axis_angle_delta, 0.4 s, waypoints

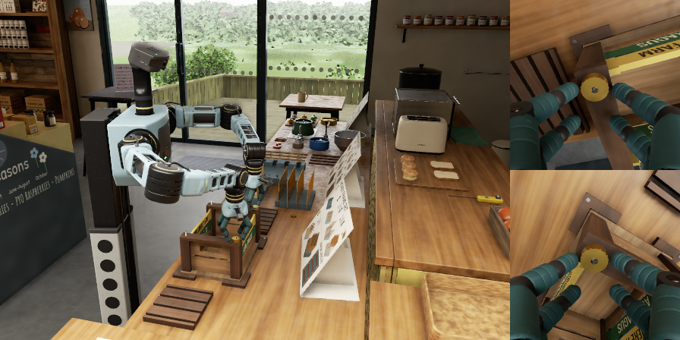R 378 -216 953, -2 8 -100, -96 -27 0, 30, tips 18 -23 131, 19 23 131, -19 23 131, -19 -23 131. L 430 28 953, -7 4 -100, -52 -86 0, 31, tips 19 24 131, 19 -24 131, -19 -23 131, -19 23 131. Base. Camera 449 -1539 1676, 0 94 -35, 100 0 0

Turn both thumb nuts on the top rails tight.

right position: -1.2 -1.4 -0.1; rotation: 0.00 0.00 1.00 62.8; gripper: 3.0; thumb: 0.0 -0.1 0.0; index: 0.0 0.0 0.0; middle: 0.0 0.1 0.0; ring: 0.0 0.0 0.0
left position: 0.1 -1.8 -0.1; rotation: 0.00 0.00 1.00 62.6; thumb: 0.0 0.0 0.0; index: 0.0 0.0 0.0; middle: 0.0 0.0 0.0; ring: 0.0 0.0 0.0
base: 0.0 0.0 0.0
